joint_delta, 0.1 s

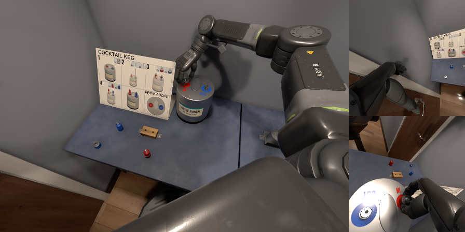R joints 91 46 -103 62 134 -77 -91, 515 -285 211, 0 0 -100, -14 99 0, 23, tips 15 28 124, 23 66 125, 6 67 126, -10 41 57, -22 41 52. L joints 9 127 29 99 122 -81 25, 344 353 612, 0 0 -100, -100 0 0, 96, tips 15 12 123, 21 -106 124, 4 -106 125, -13 -107 122, -28 -104 102. Torso joints 380. Base. Head -23 54. Camera 58 -29 662, 53 -23 -81, -40 -92 0

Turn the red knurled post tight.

R499509501511500516516485t502515496i499493498m500491497r500501499l500501499 L500500499502499501501500 B500500500
